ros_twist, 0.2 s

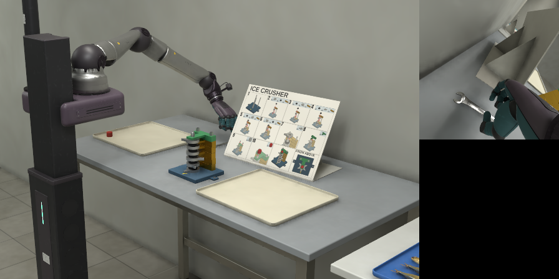R 677 -71 47, 0 0 -100, -1 -100 0, 14, tips 17 26 107, 18 67 108, 6 43 75, -10 40 67, -22 39 59. Base. Camera -1142 -1862 813, 66 69 -30, 72 -69 0

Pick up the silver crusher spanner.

twist: {linear: {x: -0.011, y: -0.002, z: -0.075}, angular: {x: -0.03, y: 0.03, z: -0.04}}
gripper: {position: 0.014}
thumb: {thumb_x: 0.000, thumb_y: 0.000, thumb_z: 0.000}
index: {index_x: 0.000, index_y: 0.000, index_z: 0.000}
middle: {middle_x: 0.000, middle_y: 0.000, middle_z: 0.000}
ring: {ring_x: 0.000, ring_y: 0.000, ring_z: 0.000}
little: {little_x: 0.000, little_y: 0.000, little_z: 0.000}
cmd_vel: {linear: {x: 0.000, y: 0.000}, angular: {z: 0.00}}
